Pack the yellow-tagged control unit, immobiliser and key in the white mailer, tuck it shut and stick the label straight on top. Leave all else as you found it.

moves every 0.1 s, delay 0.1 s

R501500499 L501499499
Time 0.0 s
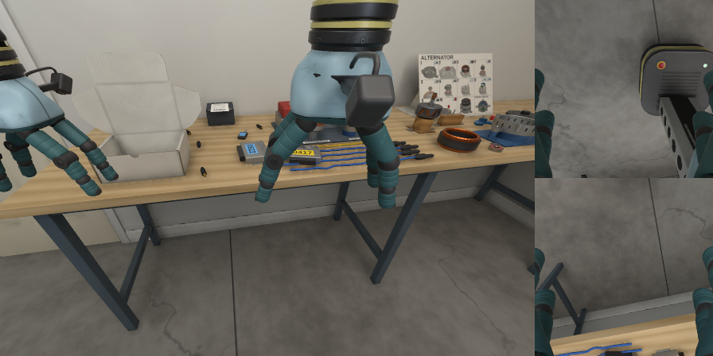C534 R514535300500600500400500508112t519434631i519566631m481566631r481434631e578500262 L423543315500600500600500492112t519566631i519434631m481434631r481566631e386519256 E504534

R501498499 L501497499
R501493499e500494500 L501493499e500493501
R501486499e500486500 L501486499e500486500
R501478499e500478500 L501478498e500478500
R501471498e499474501 L501471498e501473501
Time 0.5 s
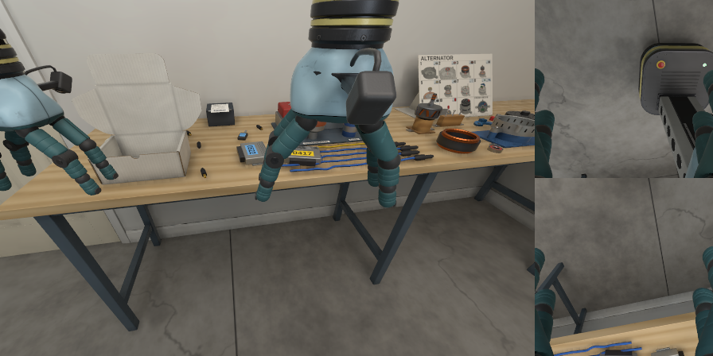C534 R514535300500600500400500508112t519434631i519566631m481566631r481434631e577499262 L423543315500600500600500492112t519566631i519434631m481434631r481566631e386518256 E504534

R501467498e498472501 L501466499e502470501
R501467499e498472501 L501466499e502470501
R501469499e499472501 L501469499e501471501
R501471499e500472501 L501471499e500472500
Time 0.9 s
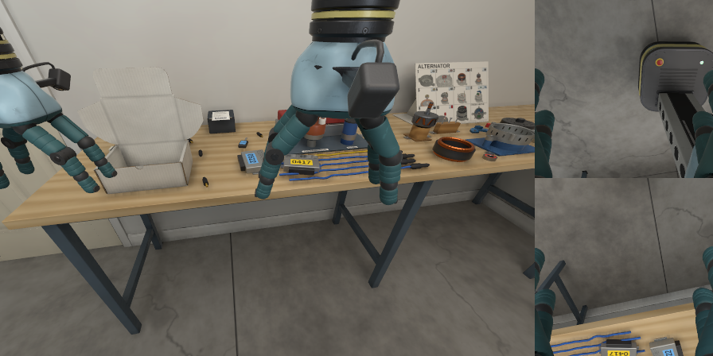C534 R514533300500600500400500508112t519434631i519566631m481566631r481434631e577498262 L423541315500600500600500492112t519566631i519434631m481434631r481566631e386517256 E504534

R501473499e500472500 L501472499e500472500
R501473499e500473500 L501472499e500472500
R501473499e500473500 L501473499e500473500
R501472499e500473501 L501472499e500473501
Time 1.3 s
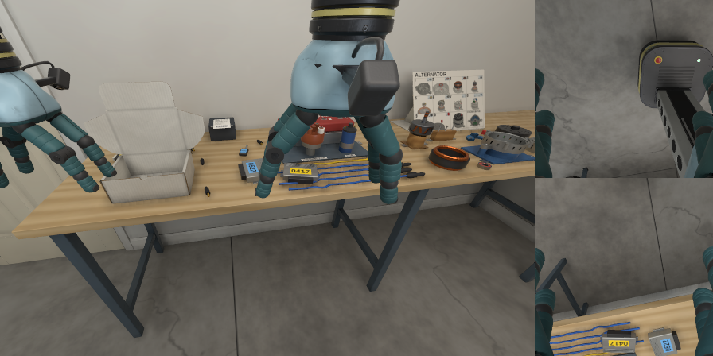C534 R514533300500600500400500508112t519434631i519566631m481566631r481434631e577498262 L423541315500600500600500492112t519566631i519434631m481434631r481566631e386517256 E504534

R501472499e500473501 L501472499e500472501
R501472499e500473501 L501471499e500472500
R501472498e500473500 L501472499e501472500
R501474498e500473500 L501473499e500473500
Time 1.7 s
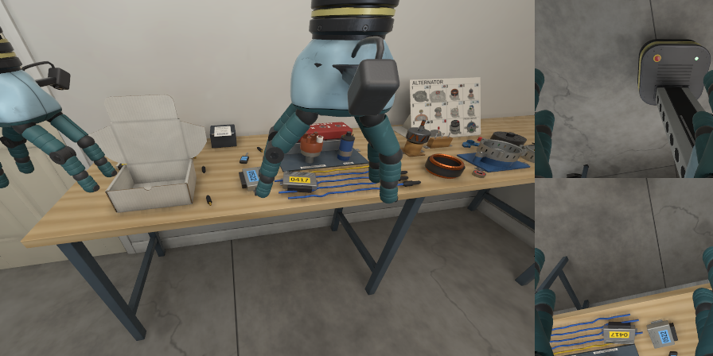C534 R514533300500600500400500508112t519434631i519566631m481566631r481434631e577499262 L423541315500600500600500492112t519566631i519434631m481434631r481566631e386517256 E504534

R501478498e502474500 L501478499e499475500
R501485499e502479501 L501484498e498481500
hold
hold
